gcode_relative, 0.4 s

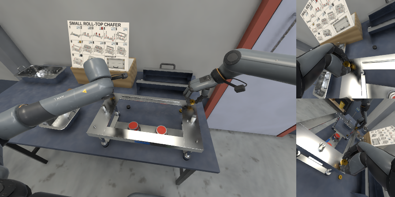R 532 -159 201, 1 1 -100, 4 100 1, 17, tips 17 32 123, 25 67 125, 6 63 124, -14 43 56. L 545 250 193, -2 0 -100, -89 -46 2, 17, tips 17 -31 123, 25 -65 124, 6 -65 124, -14 -43 56. Base. Camera 130 9 603, 70 8 -71, 12 -99 0

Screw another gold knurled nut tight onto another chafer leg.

T1 G91 G1 X0.5 Y1.9 Z2.9 A0.0 B0.0 C0.0 S2.1
T1 M100 (thumb) 0.0 -5.7 2.0
T1 M100 (index) 1.0 2.1 0.9
T1 M100 (middle) 0.0 2.5 1.2
T2 G91 G1 X0.0 Y0.0 Z0.0 A0.0 B0.0 C0.0 S2.6
